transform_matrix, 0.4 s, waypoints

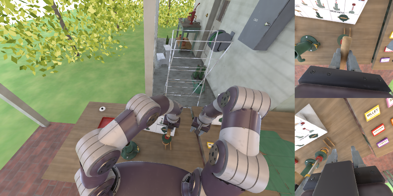R 391 -296 274, 1 0 -100, -41 -91 0, 46. L 384 -113 298, 0 -1 -100, -19 -98 1, 23. Base. Camera 24 3 960, 69 6 -72, 9 -100 0
right matrix: 0.910 -0.414 0.006 0.391 -0.414 -0.910 0.001 -0.296 0.005 -0.003 -1.000 0.274; gripper: 0.046
left matrix: 0.982 -0.187 0.003 0.384 -0.187 -0.982 -0.011 -0.113 0.005 0.010 -1.000 0.298; gripper: 0.023
base: 0.000 0.000 0.000

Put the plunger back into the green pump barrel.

right matrix: 0.911 -0.413 0.007 0.391 -0.413 -0.911 0.004 -0.295 0.005 -0.007 -1.000 0.274
left matrix: 0.948 0.317 0.001 0.364 0.317 -0.948 -0.004 -0.029 0.000 0.004 -1.000 0.360; gripper: 0.000
